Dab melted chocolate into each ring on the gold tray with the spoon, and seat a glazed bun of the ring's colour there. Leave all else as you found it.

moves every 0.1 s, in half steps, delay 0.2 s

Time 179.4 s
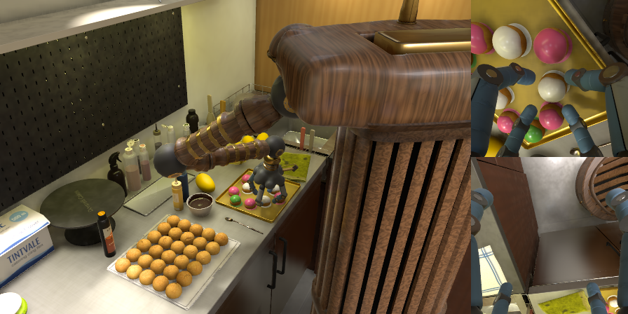C530 R675698600500600500400500491195t500390679i609500679m500609679r391500679e757637536 L529739588493597523587517454069t500545679i544501679m500456679r456500679e446655517

L439424459e452436443
L415446444e447424410
L404458438e449414388
L403462435e461408382
L404464438498500500500e473406382
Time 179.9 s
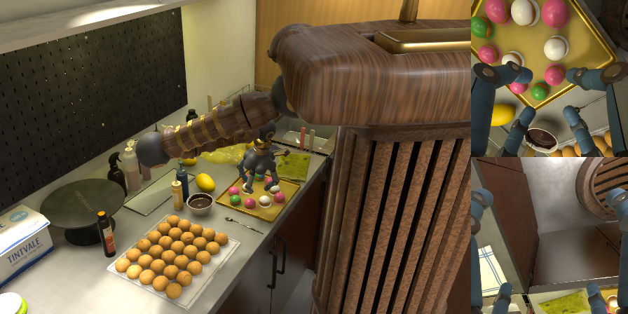C530 R675698600500600500400500491195t500390679i609500679m500609679r391500679e757637536 L514720578493597524587517454072t500545679i546500679m500454679r455500679e433635497

L410466441e484404389
L422470450e491404413
L439474459e490392449
L459482471e495418476
L475490485e499458484
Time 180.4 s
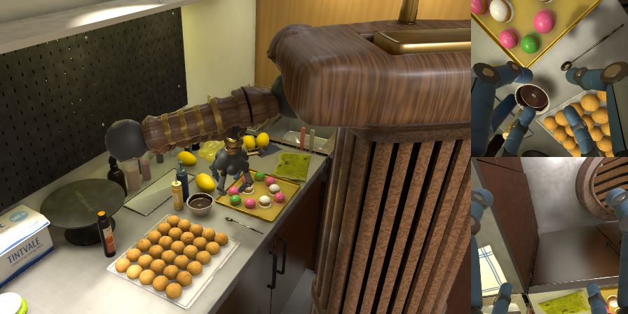C530 R675698600500600500400500491195t500390679i609500679m500609679r391500679e757637536 L490710562494597523587517454072t500545679i546500679m500454679r455500679e429607470

L489494492e500482492
L497496495
hold
L500500498
hold
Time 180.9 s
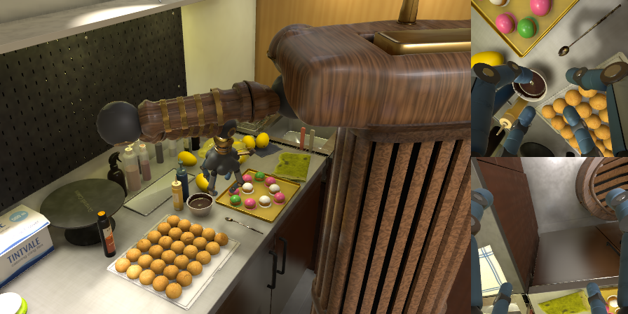C530 R675698600500600500400500491195t500390679i609500679m500609679r391500679e757637537 L485708559494597523587517454072t500545679i546500679m500454679r455500679e429601468

hold
hold
L502500498
hold
hold
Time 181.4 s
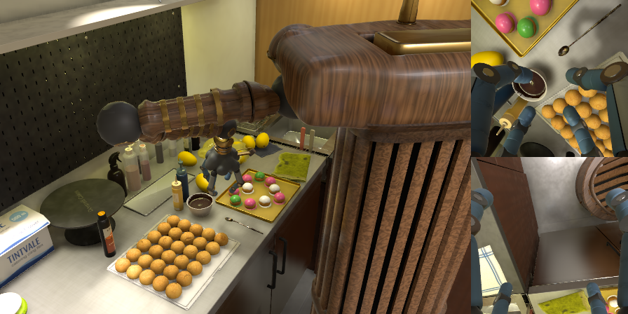C530 R675698600500600500400500491195t500390679i609500679m500609679r391500679e757637537 L485709559493597523587517454072t500545679i546500679m500454679r455500679e429602468

hold
hold
hold
hold
hold
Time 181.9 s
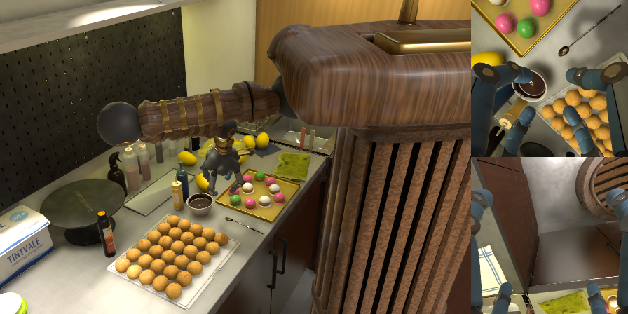C530 R675698600500600500400500491195t500390679i609500679m500609679r391500679e757637537 L485709559493597523587517454072t500545679i546500679m500454679r455500679e429602468

hold
hold
hold
hold
hold
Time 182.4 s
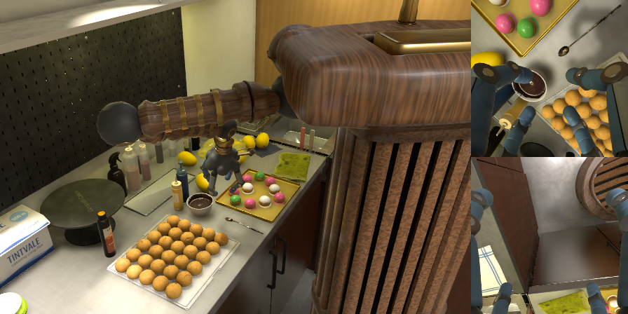C530 R675698600500600500400500491195t500390679i609500679m500609679r391500679e757637537 L485709559493597523587517454072t500545679i546500679m500454679r455500679e429602468

hold
hold
hold
hold
hold
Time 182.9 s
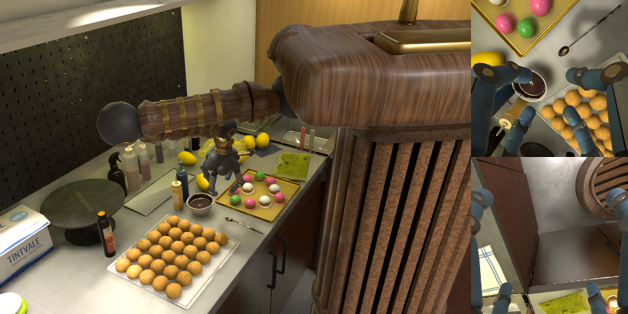C530 R675698600500600500400500491195t500390679i609500679m500609679r391500679e757637537 L485709559493597523587517454072t500545679i546500679m500454679r455500679e429602468

done
